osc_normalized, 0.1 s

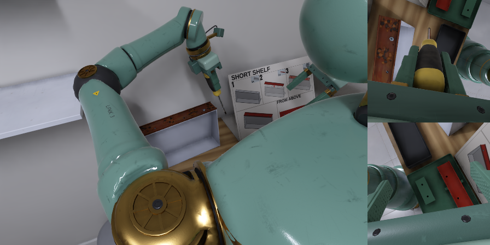R 397 -255 1145, 14 65 -74, 98 -20 0, 110. L 491 5 1195, 0 -35 -94, -98 -18 7, 29. Base. Camera -80 229 1568, 74 -15 -66, -25 -97 -7

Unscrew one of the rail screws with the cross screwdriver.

[0.000, 0.000, 0.000, 0.000, 0.000, 0.000, -1.00, 0.099, -0.004, 0.010, 0.112, -0.060, -0.293, 1.00, 0.000, 0.000, 0.000]
